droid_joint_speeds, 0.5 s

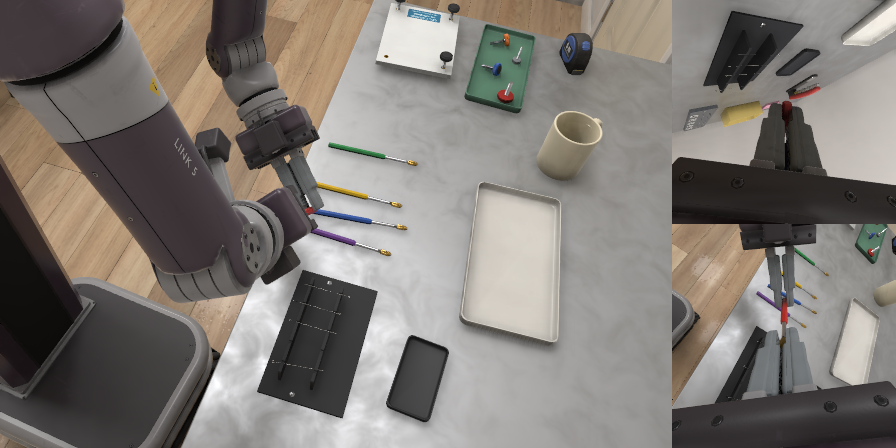R joints -7 56 10 95 -105 -46 159, 467 20 231, -3 70 -71, 64 56 53, 7. L joints 10 44 70 73 -41 -64 -40, 456 122 138, 70 -48 -53, 71 51 48, 8. Torso joints 910. Camera 622 -331 762, -16 57 -81, 93 37 8

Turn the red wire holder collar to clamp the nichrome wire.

[0.00, -0.01, 0.02, -0.01, 0.00, 0.00, -0.16, 0.82, 0.00, 0.00, 0.00, 0.00, 0.00, 0.00, 0.00, 1.00, 0.000]
